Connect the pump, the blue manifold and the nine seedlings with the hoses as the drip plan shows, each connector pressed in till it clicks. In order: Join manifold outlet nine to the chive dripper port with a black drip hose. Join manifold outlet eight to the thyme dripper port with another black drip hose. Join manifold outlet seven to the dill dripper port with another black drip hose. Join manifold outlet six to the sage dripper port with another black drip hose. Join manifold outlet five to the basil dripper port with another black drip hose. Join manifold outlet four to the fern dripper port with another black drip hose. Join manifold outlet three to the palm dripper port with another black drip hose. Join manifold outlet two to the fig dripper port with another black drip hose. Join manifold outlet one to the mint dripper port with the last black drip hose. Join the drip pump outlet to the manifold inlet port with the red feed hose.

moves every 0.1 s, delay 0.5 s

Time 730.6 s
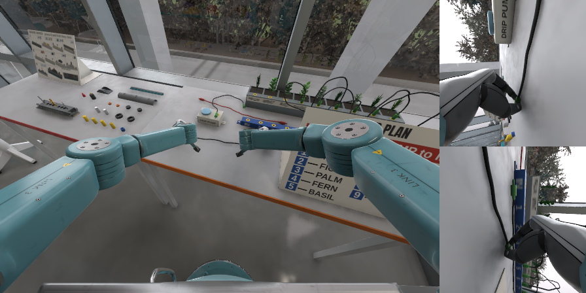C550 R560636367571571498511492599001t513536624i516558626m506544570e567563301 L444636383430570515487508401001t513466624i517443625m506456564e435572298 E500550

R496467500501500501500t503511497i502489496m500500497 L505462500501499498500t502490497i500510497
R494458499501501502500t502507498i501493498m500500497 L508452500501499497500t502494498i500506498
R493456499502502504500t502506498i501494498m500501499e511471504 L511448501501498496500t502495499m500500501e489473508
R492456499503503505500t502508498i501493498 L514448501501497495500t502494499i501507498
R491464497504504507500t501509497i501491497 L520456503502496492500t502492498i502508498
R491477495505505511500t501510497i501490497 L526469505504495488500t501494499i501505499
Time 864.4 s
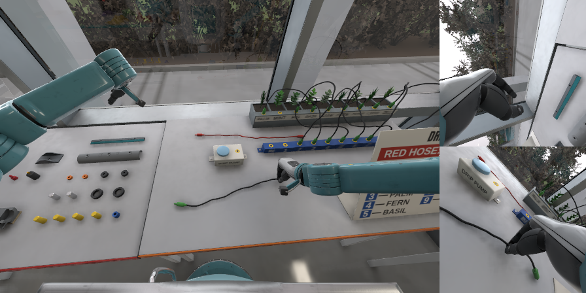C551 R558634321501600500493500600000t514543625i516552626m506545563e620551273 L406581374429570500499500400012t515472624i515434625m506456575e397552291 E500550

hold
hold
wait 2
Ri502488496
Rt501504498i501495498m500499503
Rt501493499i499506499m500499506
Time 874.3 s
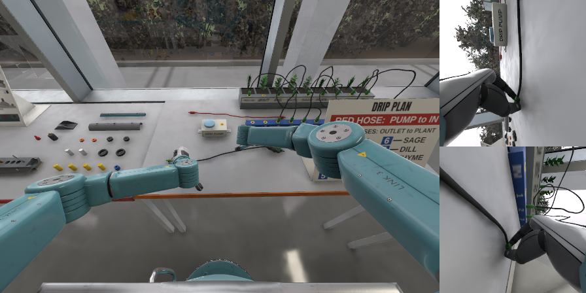C551 R565636360567570476541492591001t513535624i516558626m507544566e561564300 L452636344432571520480508402001t512464624i516441626m506455566e413585284 E500550

R477487495507503514500t501513496e510489501 L504476511502493484500m500500502
R478490495507503514500t501509497i501491497e509491500 L506472514502493484500e499491506
R478492494507503515500t500506498i500494498 L508468517503493484500m500500502e502489508
R479493494507503515500m500499501 L510464520503493484500e505489509
R480494494508503514500i501494498m500499502 L511462522503494484500e508489511
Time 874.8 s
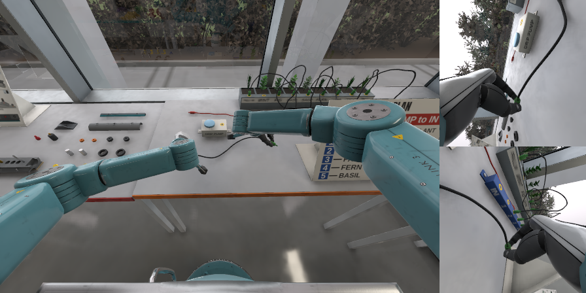C551 R553622358552584482545492589002t514534624i516558626m507545563e569554303 L457620346447583517490514401002t512466625i516442626m506455562e412581287 E500550

R481495495507503513500 L512459524503494484500e510487512
R483497495506502512500 L512461522503495486500e512486512
R487497496506502510500 L510466519502496488500
R493499497504501506500t501502500i500496499m500500501 L506480512
R497500499t501502500i500496499 L502493505501499498500
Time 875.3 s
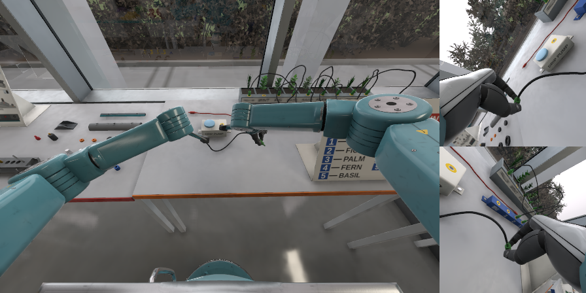C551 R540617355527596492552492585003t514534624i516558626m507545563e574550302 L462604355471595515508518402002t512466625i516442626m506455565e412577290 E500550

Rt501499502i500499502m500499509
Rt501501501i500499501
Rt500502501
R500500500t500504500 L500500500
Rt500501500
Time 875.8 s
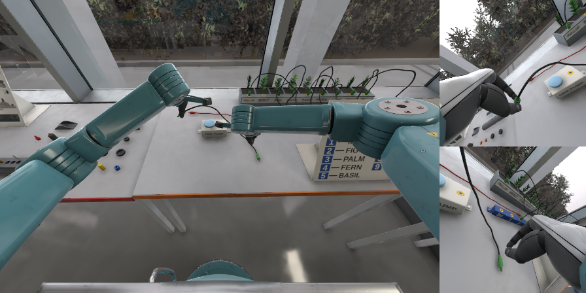C551 R533616353510599502556493583000t514539623i517552624m507544565e578551301 L467588364489598516518518403002t513466625i516442626m506455565e418570295 E500550

Rt501506498i501493498m500500499
Rt501504498i501494498m500500497
Rt501504499
Rm500500497
R498499500500498497500t501502499i500499499m500500499 L492504498498501502500
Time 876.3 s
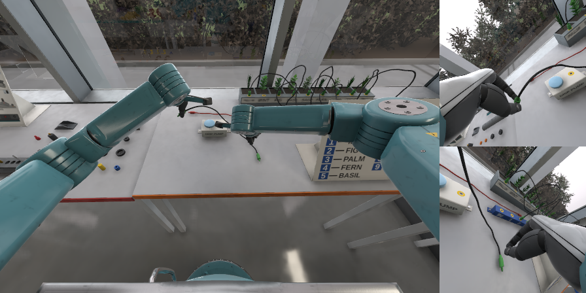C551 R533616353510599501556493583000t515540625i517552626m507543574e578551301 L467588364489598517518519404002t513466625i516442626m506455565e418570295 E500550

R495497499500496493500t500496500i499507501m500500502 L482510497495502505500
R492500499501494490500t500490500i498513501m500500504 L470516495493502508500
R491506499501493488500t500490500i498512500 L463520493492503509500
R491510499500493487500i499508500 L460522491493504511500
R492509500498493486500 L459523491494504512500
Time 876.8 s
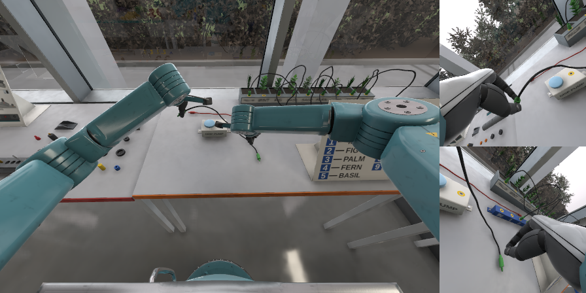C551 R533616353511599501555493583000t515539625i517551625m507543570e578551301 L467588364489598517518519403002t513466625i516442626m506455565e418570295 E500550

R492508501497493486500i500502500 L459524491495503513500
R493507502496494485500 L460524490495503514500e477499486
R493506503495494485500 L460524490496503514500e478499485
R492504503494494486500 L460524490498502515500e480500484
R491503502493495487500 L460524490499501515500
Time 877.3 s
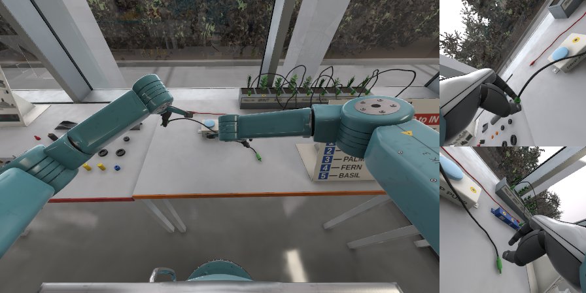C551 R529618353530595504543483589009t515530624i515563626m507543574e570551303 L449598360474596506510509401002t513466625i516442626m506455565e408571291 E500550

R490502501492496487500e475510495 L461524490500501515500
R490502501492496488500e478514494 L465521491501501514500
R491503500492497490500e480514493 L469519493501501513500
R493508500494497492500e482515492 L476514495501500511500
R495515500496497494500e483518491 L483510496501500508500
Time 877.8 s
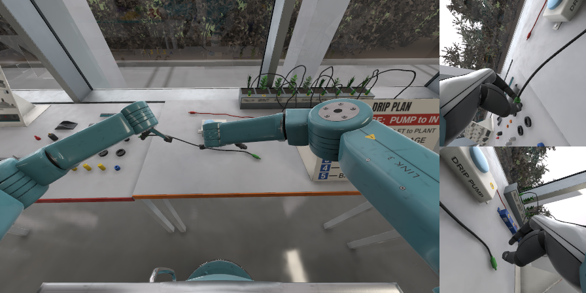C551 R526620355554584500528482594010t515529624i515565625m507543574e556553303 L426610355450586502504505400002t513466625i516442626m506455565e397572283 E500550

R497513500497498497500e489514493 L491506497501500505500t500493498i501507498m500500501
R499506500499500499500
hold
hold
hold
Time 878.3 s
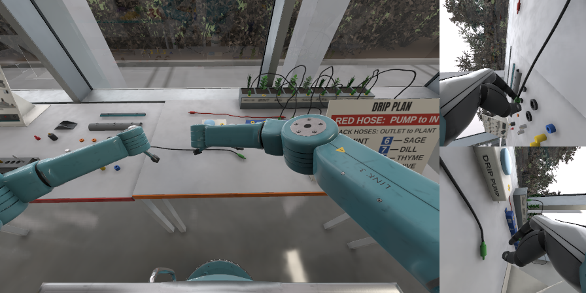C551 R523623354569572493519491598010t515529624i515565625m507543574e544560300 L409619351431573504501507400002t513466625i516442626m506455565e390573276 E500550

hold
hold
L501500500
hold
hold
hold
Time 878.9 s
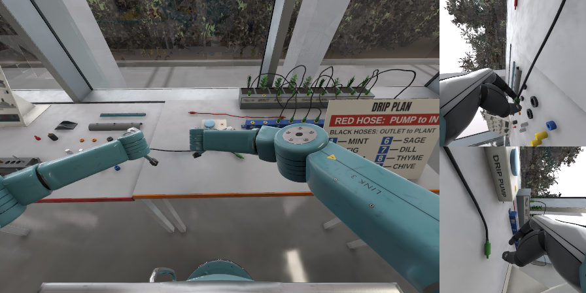C551 R522625354570571492519492598010t515529624i515565625m507543574e541564298 L408620351429570505501508400002t512466624i516442626m506455566e390574275 E500550

R507502500500504501500 L509495497501498500500
R513503499500509501500e503508498 L518490494
R515503494500510500500e505512497 L520488494
R513503490500508499500e507511498 L515489495499502500500
R507502492500505499500e505507499 L508493497
Re501503499
L500500500
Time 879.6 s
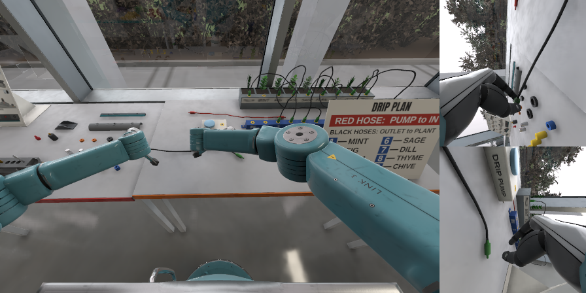C551 R523625354570571491521492598010t515529624i515565625m507543574e541564298 L409620350429570504502508400002t511466624i516442626m506455566e391574276 E500550

R500499500
hold
hold
Lt502493499
B500501500
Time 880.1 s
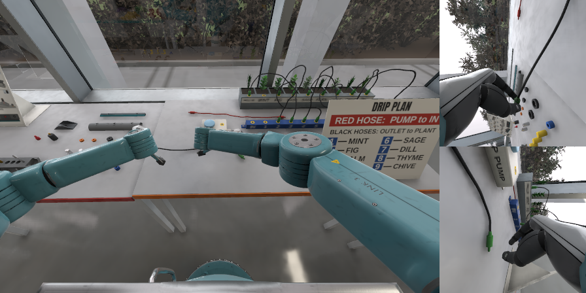C551 R528627351568571482532492594010t515529624i515565625m507543574e543568297 L416615348429571505501508400002t511466624i516442626m506455566e392574278 E500550

B501510500
B502524501
B503538501
B504545501
B504542501
B502530501
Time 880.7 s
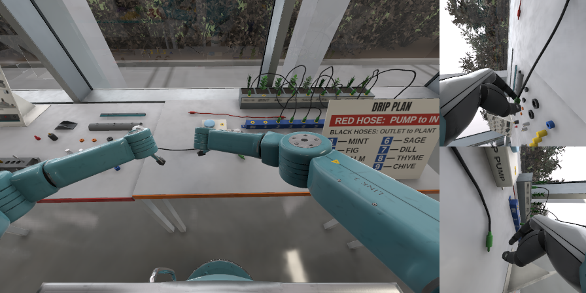C551 R528626351569571482532492594010t515529624i515565625m507543574e543568297 L416615348429571505501508400002t512466625i516442626m506455566e392574278 E500550

B501513500
hold
hold
hold
hold
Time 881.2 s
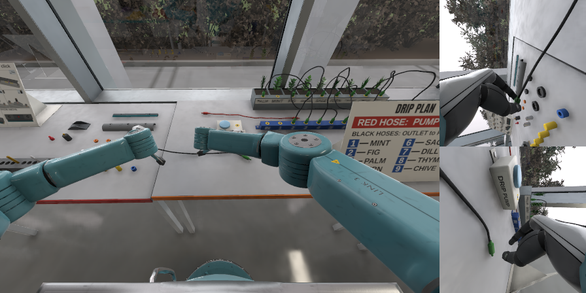C551 R528626351569570482532492594010t515529624i515565625m507543574e544568297 L416616348429571505501508400002t512466625i516442626m506455566e393574278 E500550

hold
hold
R502494508500502501500 L505498509500501501500
R505490515500503502500 L511497517500503501500
R512495516500505502500 L520494522500504501500
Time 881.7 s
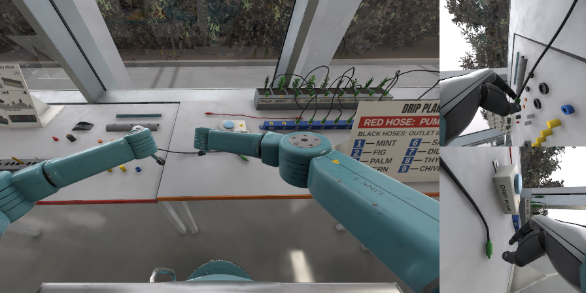C551 R528626351569571482532492594010t515529624i515565625m507543574e543568297 L416615348429571505501508400002t512466625i516442626m506455566e392574278 E500550

R519502511499506501500 L526492521500505500500
R519502502500505500500 L527494519500506500500
R515499494500505499500 L523499516500506499500
R509505492500504498500 L515501512500504499500
R504512493500503498500 L508502508500503499500
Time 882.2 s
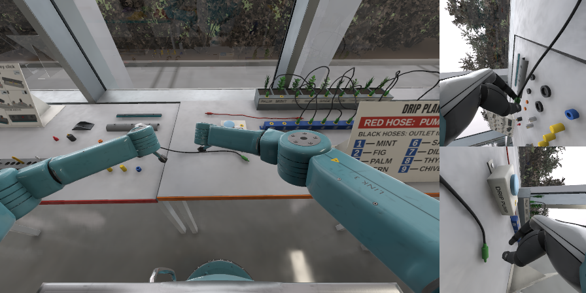C551 R529624354567571481535492594010t515529624i515565625m507543574e542566297 L418615352429570506499508400002t512466625i516442626m506455566e395574280 E500550

R501510495 L503502504
L501501501501501500500
R500500500
hold
hold
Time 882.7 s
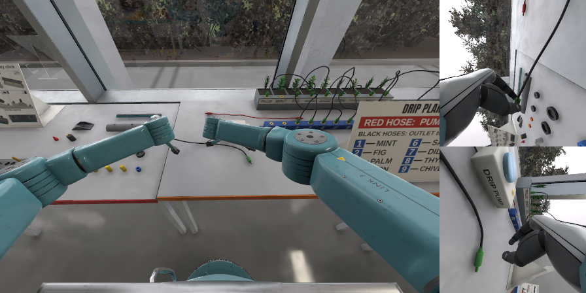C551 R537625354565571474543493590010t515529624i515565625m507543574e545567298 L430613361430570512490507401002t512466625i516442626m506455566e404574287 E500550

B500503497
B501512489
B503526478
B506539468
B507549460
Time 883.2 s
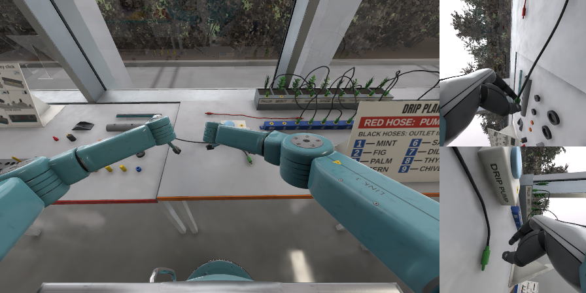C551 R537628353566570473544492589010t515529624i515565625m507543574e544568297 L431613362430570514489508401002t512466625i516442626m506455566e404575287 E500550

B508556454
B509559451
B509558451
B508554454
B507548459
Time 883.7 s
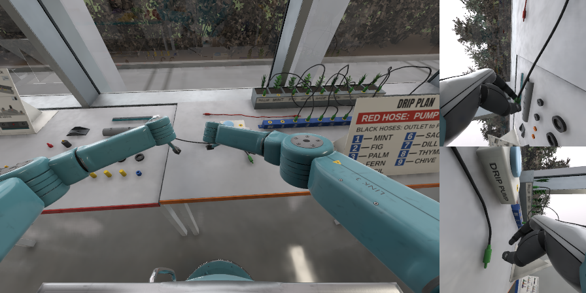C550 R537628353566571474544492589010t515529624i515565625m507543574e544568297 L431613362430570514489508401002t512466625i516442626m506455566e404575287 E500550

B505539467
B503527477
Lt502492497 B502513489
hold
hold
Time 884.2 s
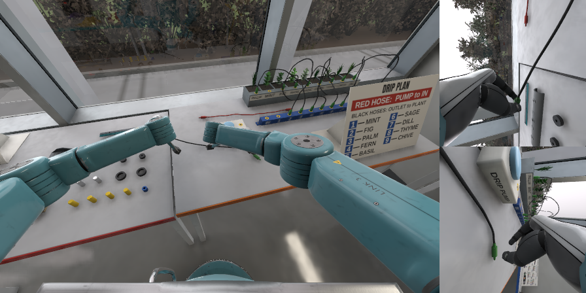C551 R537628353566570474544492589010t515529624i515565625m507543574e545568297 L431613362430570514489508401002t512466625i516442626m506455566e405575287 E500550

hold
hold
hold
hold
L502499485500502500500
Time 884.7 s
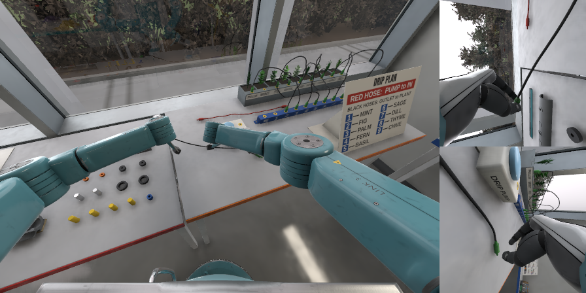C551 R537628353566570473544492589010t515529624i515565625m507543574e544568297 L431613362430570514489508401002t512465624i516442626m506455566e404575287 E500550

L503497469500505500500
L504497459500507500500
L504497456500507500500t502491498i501509498m500500499
L504497455500506500500t502490497i501510497m500500498e480499482
L504496456500506500500t502489497i502511496e482498484
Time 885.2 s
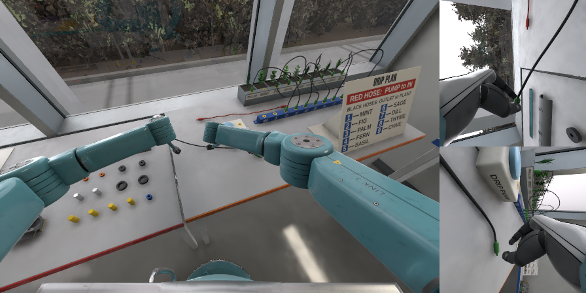C551 R537628353566570473544492589010t515529624i515565625m507543574e544568297 L431613362430570514489508401002t512465624i516442626m506455566e404575287 E500550

L504497459499506500500t502488496i502512495m500500498e485499485
L503498464499505500500t502486496i502513495e488500487
L503498472499504500500t503486496
L502498479500503501500
L501499488t503488497i502511497
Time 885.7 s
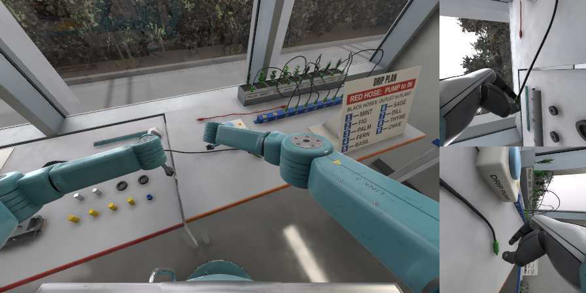C551 R537628353566570473544492589010t515529624i515565625m507543574e544568297 L433612342432570522478509403002t512465624i516442626m506455565e394576278 E500550

Lt502492498i501507498
Lt502493498i501506498m500500501
Li501507498
Lm500500502
R500501500
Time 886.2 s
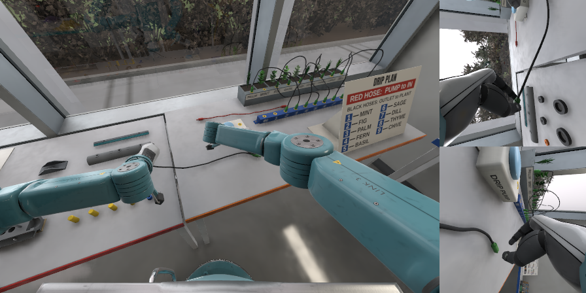C551 R537628353566570473544492589010t515529624i515565625m507543574e544568297 L434610326435570528469509405001t512465624i516442626m506455563e387575271 E500550

R500509498500494500500
R500520495500487500500
R501523495500489500500e515516495
R501519498500495500500e502515493
R500512499
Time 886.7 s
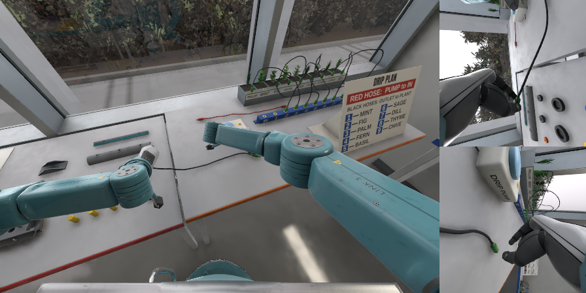C551 R537628353566570473544492589010t515529624i515565625m507543574e544568297 L434610324434570528468508405002t512465624i516441626m506455564e387575271 E500550

R499507500
R500505500
Rt504499501
Rt504503501i500495500
Rt504504501
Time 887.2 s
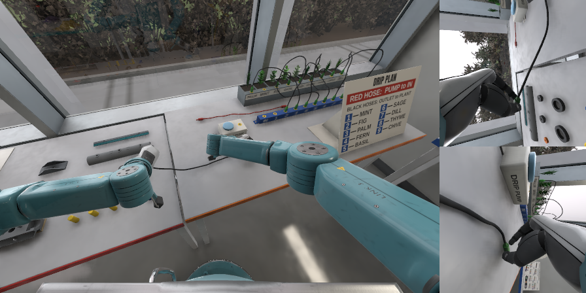C551 R537636352569570482532492594010t515529624i515565625m507543574e549574295 L434610325434570528469508405002t512465624i516441626m506455565e387575271 E500550

Rt504505501i501494500
Rt504506500i501492499
R502504499t504507499i501492499
Rt504508499i501491499
Rt504502500i501494499
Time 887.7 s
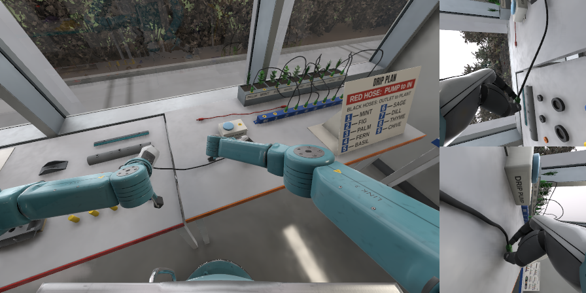C550 R537637353569570483532492594008t511530624i515564626m507543574e548575295 L434610325434570528469508405002t513465624i516441626m506455565e387576271 E500550

Rt504506498i502491497m500500499
Rt504512496i503485494m500500497
Rt504517494i503480492 Lt501494498
Rt504516495i503481493m500500497
Rm500500497
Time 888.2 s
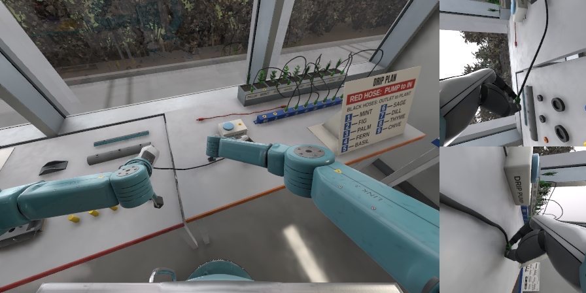C550 R537637353569570483532491594002t512535625i515561627m507543574e548575295 L434610325434570528469508405002t513465624i516441626m506455565e387576271 E500550

Rm500500497
hold
Rm500500497
L501500502
R499498498499500502500t504513496i503483494m500500497 L504500513500500499500
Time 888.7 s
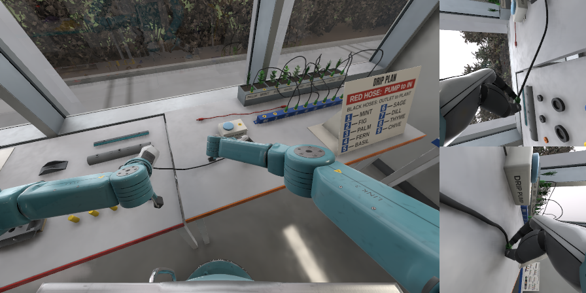C550 R537637353569570483532491594000t512537624i515560626m507544571e548575295 L434610325434570528469508405002t512466624i516442626m506455565e387576271 E500550

R497489498500500503500i503484494m500500497 L509499527500499497500
R495480500502501505500t503511496i503486495m500500497 L514496539500498494500
R493477500503501508500t501507498i501491497 L518493546501497491500t501492498
R491481502504500512500t501506498i501493498m500501499 L520489542501496488500t501491498i501509497e520498521
R491487504505500515500t501507498m500501500 L520486533502494485500t502490498i502510497m500500499e517497518
R491493504506500516500m500500501 L518483523503493483500t502491498i501509497m500500498
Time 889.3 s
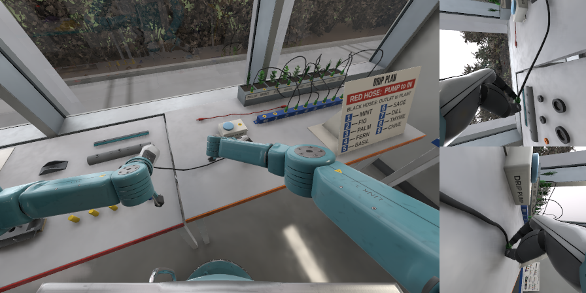C550 R537637352569571483532492595000t513536624i516559626m507544566e549575295 L435610327435570528469509405002t512466624i516442626m506455565e388576272 E500550

R492497504506501517500 L516481516503493482500t502492498i501507498m500500499
R493499503506501517500t500507498m500500502e519500499 L516478515502494482500t502493498
R493499502506501516500 L516475517502494483500i501506498m500500501
R493498500506502516500 L517472520503493483500t503493498m500500502
R493498498506503516500 L518470522503493482500
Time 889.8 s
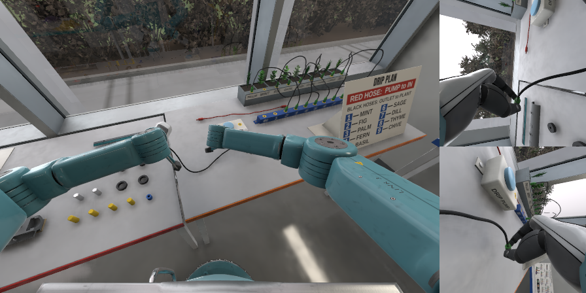C551 R533627353555583488533491594002t514535625i516559626m507545564e558571298 L444606347446581524478514404002t511465624i516442626m506455565e398575282 E500550

R493496497506503516500 L518467524503494482500
R494496496506503516500 L519465526502494483500
R494496495506503516500 L519462528502494483500
R494496494506504515500 L520461529502494483500t502492498i501507498e523481518
R494495493506504515500 L519461530502494483500t502491498i501509497
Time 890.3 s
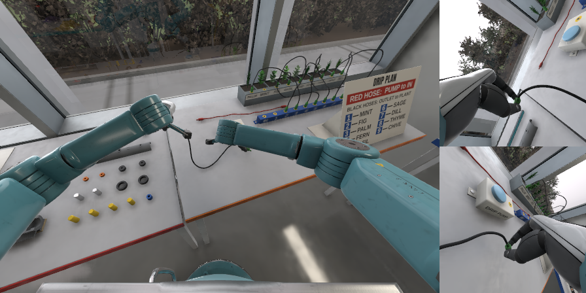C551 R527627355528596498538491592002t513535624i516559626m507545566e568572297 L454595356471593522496522403002t511466624i516442626m506455565e405574287 E500550

R494495492505504515500 L519461530503494483500t502490497i501510497m500500499
R494494493506505514500e513506493 L519465530503494483500t502489497i501511496m500500498
R493493494506505514500 L519470530503494483500t503488496i502512496
R492493496507505514500 L519479528502494483500t503487496i502513495m500500498
R492492499507506514500 L518488525502494483500
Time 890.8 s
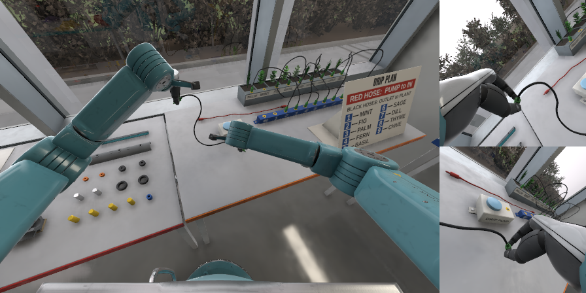C551 R523625353499600508546493589002t513535624i516559626m507545566e577576293 L466576370500597524515523404002t512465624i516442626m506455566e417568296 E500550

R495494500505504510500 L512495516502496488500
R498498500502502504500
Lt503488497i502511497
Lt502492498i501507498
Lt502493498i501506498
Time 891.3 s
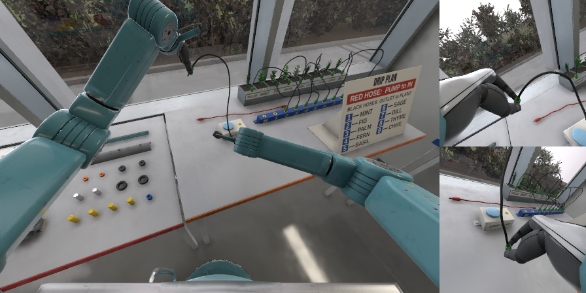C551 R518621350475594521555496584002t513535624i516559626m507545566e583580288 L477558386527592528533518407001t512465624i516442626m506455564e431558303 E500550

Lm500500501
Lm500500502 B502498499
B508492497
L501500501 B517485494
B527477491
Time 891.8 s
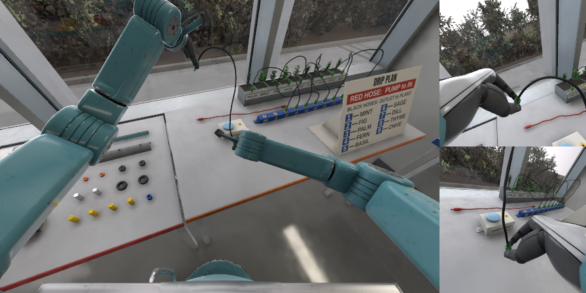C551 R517619350467591526559497581002t513535624i516559626m507545566e584582287 L481557390536588530538516409001t512465624i516442626m507455563e434557303 E500550

B534471489
B540466487
B544462485
B546459483
B547459483
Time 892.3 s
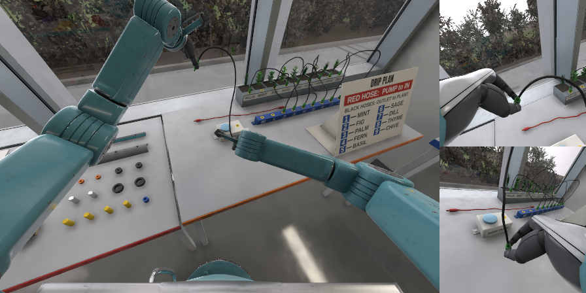C550 R517619350468591527559497581002t513535624i516559626m507545566e584582287 L481557390536588530538516409002t512465624i516441626m507455565e434557304 E500550

B546460484
L499500500 B543462485
B539466486
B533471488
B526478491
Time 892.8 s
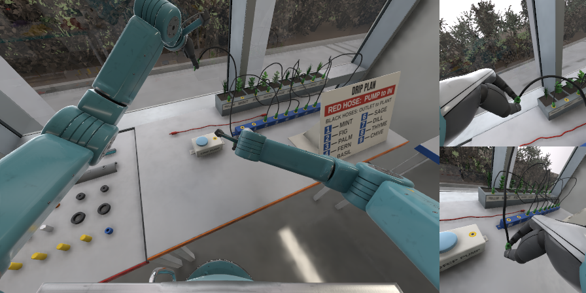C551 R517619350468591526559497581002t513535624i516559626m507545566e584582287 L481557390536588530538516409002t512465624i516441626m507455565e434557303 E500550

B517485494
B508493497
hold
hold
hold
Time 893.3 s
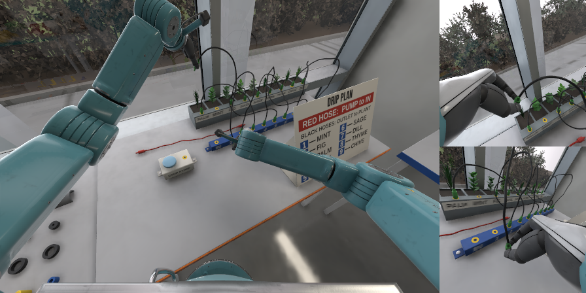C551 R516619350467591526558498581002t513535624i516559626m507545566e584581286 L480557390535589530538516409002t512465624i516441626m507455565e434557303 E500550

hold
hold
hold
hold
hold
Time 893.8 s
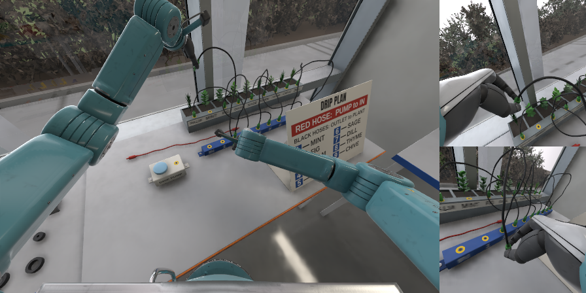C550 R517619350467591526558497581002t513535624i516559626m507545566e584582287 L481557390536588530538516409002t512465624i516441626m507455565e434557303 E500550

R496496503503503505500 L505508506501498493500
R492491506506505510500 L510517512501496487500
R490488509507506511500 L512532512501495485500i501508498m500501501
R490487512507507510500 L511542508501495485500i501507498
R491489514507507508500 L506549503501496487500t502492498i501508498
R491491514506506507500 L504550501501497489500t502493498i501507498
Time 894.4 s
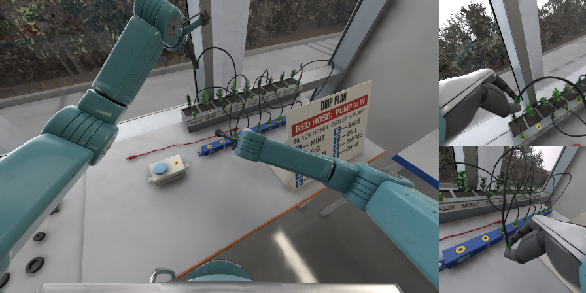C551 R516619350467591526558497581002t513535624i516559626m507545566e584582287 L480557390536588530538516409002t512465624i516441626m507455565e434557303 E500550

R492495513505505506500 L502551502501497491500
R493500512505504505500 L502550505501497492500
R493506511505503504500 L500546509501498493500e503514492
R494511509504503504500 L498541512500498494500
R495515507503502503500e494504498 L496534514500498495500
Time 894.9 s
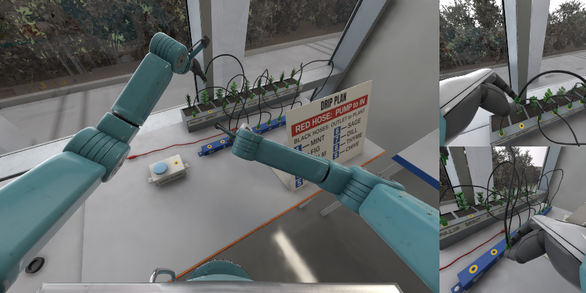C551 R511613356457580541567499574002t513535624i516559626m507545566e581584286 L486574395553577535547507412001t512465624i516441626m507456566e437569299 E500550

R496516504502501502500 L497525514t502491498i501509497m500499499
R498510502 L498513509t504490498i502510497m500499498
L499505503500500499500t504489497i502511496
Lt503490497m500500498
Lt502491497i501509497
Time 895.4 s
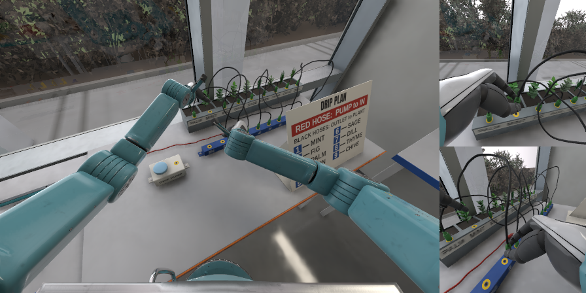C551 R507614363453572550573500569002t513535624i516559626m507545566e575586286 L487599399562568538552500414001t512465624i516441626m507456566e438579294 E500550

Lt502493498i501507498m499500500
Lm500500501
Lm500500502
L499500499
hold
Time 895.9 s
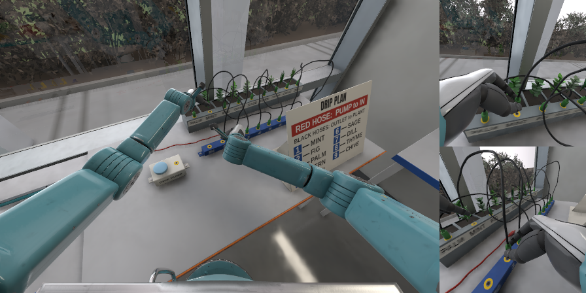C551 R506618364452571552573500568002t513535624i516559626m507545566e574588285 L486605403564566538552499415002t514465625i516442626m507455564e441578295 E500550

hold
hold
hold
hold
hold
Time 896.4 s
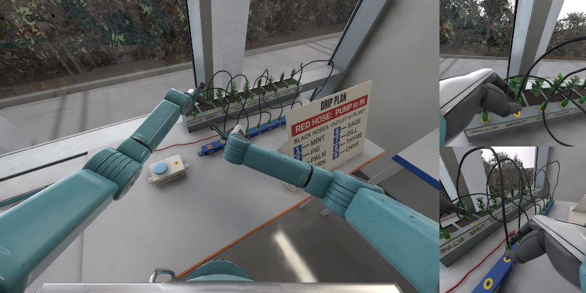C551 R506618364452571552573500568002t513535624i516559626m507545566e574588285 L486605402564566538552499415002t514466625i516442626m506455565e441578295 E500550

hold
R497504504498500499500t500508498i501492498 L503506502500500502500t502491498i501509498m500500501
R495508506497500498500t500510497i501491497m500500499 L506512504500500504500t502490497i501510497m500500499
R496509505i501490497m500500498 L507512504500500503500t502489497i501511496
R498508503499500499500 L503509502i501511496m500500498
R499508501m500500498 L501508500
R500507500 L500508500
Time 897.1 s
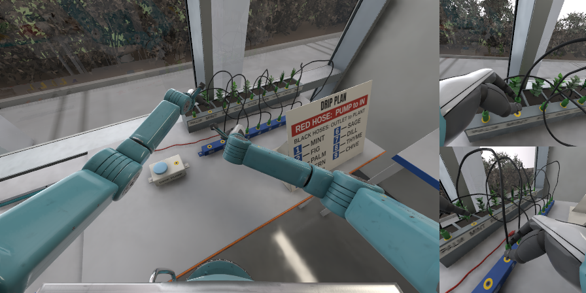C551 R506618364452571552573500568002t513535624i516559626m507545566e574588285 L486605402564566538552499415002t514466625i516442626m506455565e441578295 E500550

R500506500 L500508500t502487496i502512496m500500499
R500505500 L500507500t502485495i502514495
R500505500 L500507500t503484495i503516495
R500505500 L500507500t503482494i503517493
R500505500499500500500t502512496i502489496 Lt503480493i504519492
